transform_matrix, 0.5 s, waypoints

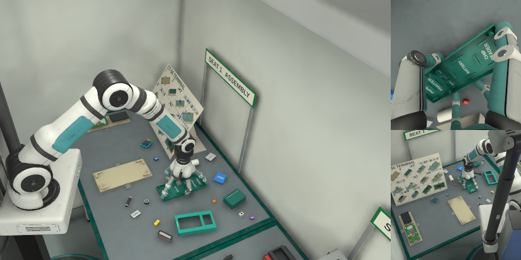R 555 236 17, 0 0 -100, -39 92 0, 86, tips 0 -52 147, 103 -34 137, 30 42 147, -29 42 147, -103 -34 137. Base. Camera 445 -785 1182, 11 76 -64, 99 -8 7
matrix: -0.922 -0.388 -0.005 0.555 -0.388 0.922 -0.001 0.236 0.005 0.001 -1.000 0.017; gripper: 0.086; thumb: 0.000 -0.052 0.147; index: 0.103 -0.034 0.137; middle: 0.030 0.042 0.147; ring: -0.029 0.042 0.147; little: -0.103 -0.034 0.137
base: 0.000 0.000 0.000

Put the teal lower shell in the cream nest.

matrix: -0.926 -0.377 -0.002 0.553 -0.377 0.926 -0.002 0.237 0.002 -0.001 -1.000 0.028; gripper: 0.072; thumb: 0.000 -0.040 0.145; index: 0.095 -0.031 0.143; middle: 0.025 0.033 0.145; ring: -0.025 0.033 0.145; little: -0.097 -0.032 0.141
